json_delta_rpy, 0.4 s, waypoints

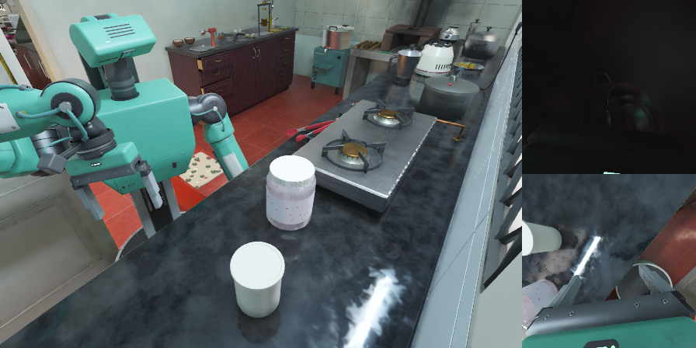R 471 -105 1027, 23 6 -97, -47 -87 -17, 110. L 541 794 535, 62 66 -42, 78 -50 37, 7. Camera 934 -97 1397, -66 44 -61, 56 83 -1

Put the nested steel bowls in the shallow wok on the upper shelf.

{"right": {"position": {"x": -0.2, "y": -0.2, "z": 0.0}, "rotation": {"roll": -0.1, "pitch": 0.0, "yaw": -0.1}}, "left": {"position": {"x": -0.4, "y": 0.6, "z": -8.8}, "rotation": {"roll": -0.9, "pitch": 0.4, "yaw": 0.0}, "grip": 0.00}}
